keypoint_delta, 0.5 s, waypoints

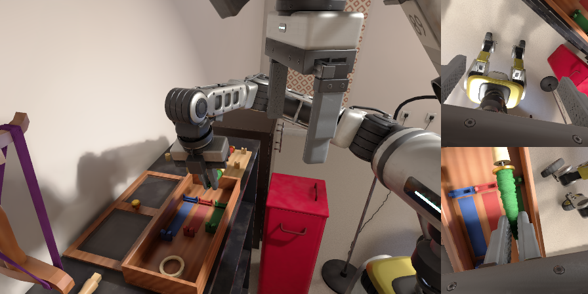R -23 353 489, 18 96 21, 96 -12 -27, 10. L 84 123 283, 0 100 0, -14 0 99, 110. Base. Camera 469, 0 47 88, 100 0 0

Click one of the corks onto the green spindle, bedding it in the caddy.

R500550476524489519505490525 L500500500
